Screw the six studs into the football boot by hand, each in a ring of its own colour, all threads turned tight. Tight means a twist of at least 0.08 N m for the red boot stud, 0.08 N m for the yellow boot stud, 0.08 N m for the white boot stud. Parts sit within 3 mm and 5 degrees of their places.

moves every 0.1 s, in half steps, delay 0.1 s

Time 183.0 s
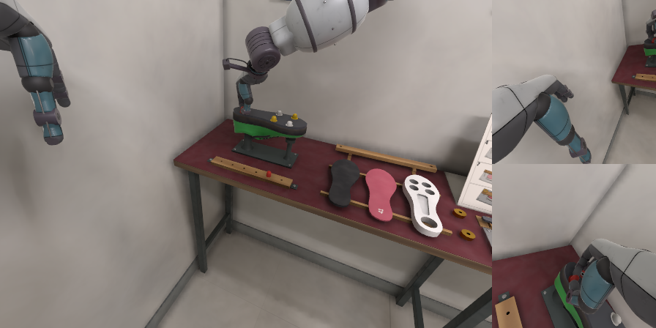C534 R500580450499600499490501600003t525540633i527572635m509556579e605469405 L426536336500600499551499414119t521513652i530370654m506370654e429570243

R501502496501624496500e386532498
R500504494501624496500
R497502495501626496500e388544490
R497502495498626496500
R495500496498624496500e406556481
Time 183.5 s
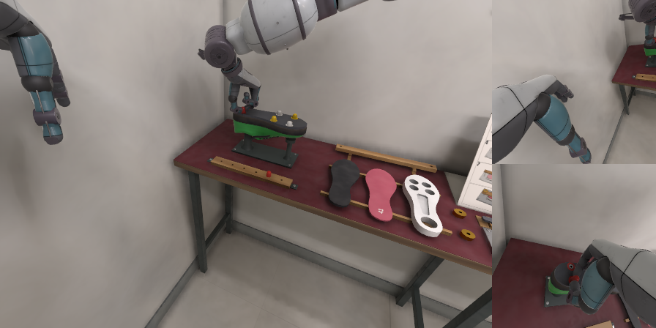C534 R500580449498600501584501553003t524540634i527572635m509556579e580478405 L426536336500600499551499414119t521513652i530370654m506370654e429570244

R494500498497616497500
R496500499497576497500
R498502499
hold
hold
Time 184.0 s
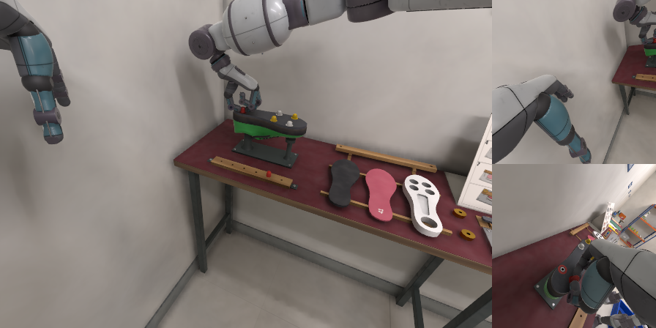C534 R499580448499600501599501490003t524540634i527572635m509556579e565488402 L426536336500600499551499414119t521513652i530370654m506370654e429570244

R500500500t501504498i501496498
R500498500500492500500t500502499i500499499
R502498501500452500500t500499500i500501500e525470508
R503498503500408500500
R506498502500384500500t500499500e572442517
